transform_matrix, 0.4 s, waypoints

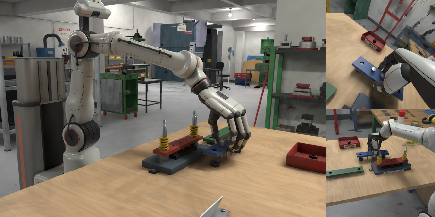R 636 99 915, 2 7 -100, 100 -1 2, 41, tips 23 34 177, 30 98 179, 5 95 178, -18 93 173, -39 92 155. Base. Camera 905 -801 1202, -49 85 -19, 86 50 1
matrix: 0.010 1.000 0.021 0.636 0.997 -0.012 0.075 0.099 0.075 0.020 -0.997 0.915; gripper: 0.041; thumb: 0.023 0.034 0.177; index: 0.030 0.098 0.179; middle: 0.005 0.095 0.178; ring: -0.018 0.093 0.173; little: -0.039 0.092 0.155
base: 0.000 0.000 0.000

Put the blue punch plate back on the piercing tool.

matrix: 0.010 1.000 0.021 0.612 0.997 -0.011 0.074 0.083 0.074 0.021 -0.997 0.981; gripper: 0.026; thumb: 0.027 0.086 0.157; index: 0.029 0.067 0.169; middle: 0.006 0.082 0.173; ring: -0.018 0.085 0.170
